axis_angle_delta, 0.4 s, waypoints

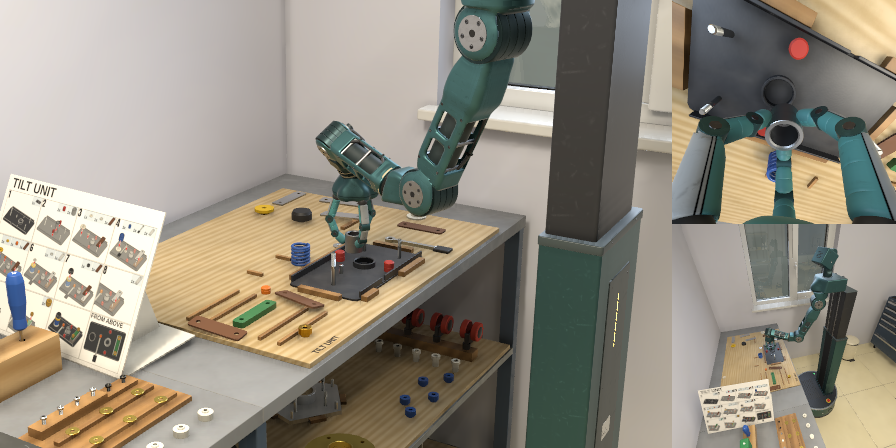R 453 -178 864, 0 1 -100, 12 99 1, 32, tips 0 -24 152, 21 12 152, -22 13 152. Base. Camera -614 1667 1629, 49 -81 -33, -86 -52 0

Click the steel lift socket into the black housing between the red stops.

position: -1.5 -1.5 -0.7; rotation: 0.00 0.00 -1.00 3.0; gripper: 1.7; thumb: 0.0 2.8 -1.5; index: -3.4 -2.0 -2.4; middle: 3.4 -2.0 -2.4
base: 0.0 0.0 0.0
